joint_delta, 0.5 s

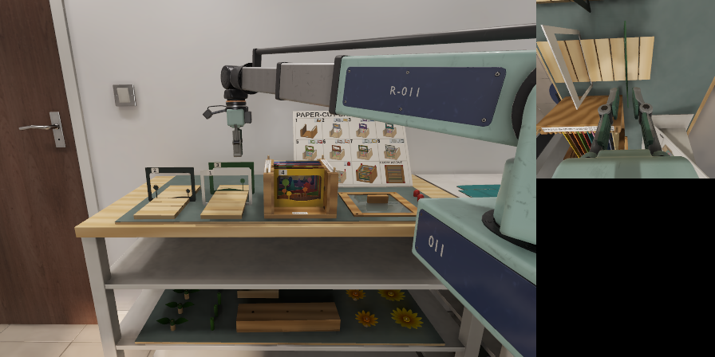R joints 58 96 163 163 0 -96 -57, 459 -665 955, 0 0 -100, -3 -100 0, 21. Torso joints 612. Base. Camera 371 268 1108, -1 -97 -25, -100 1 -1

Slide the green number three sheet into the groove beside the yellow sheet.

R500486499499500515500500 B500500500
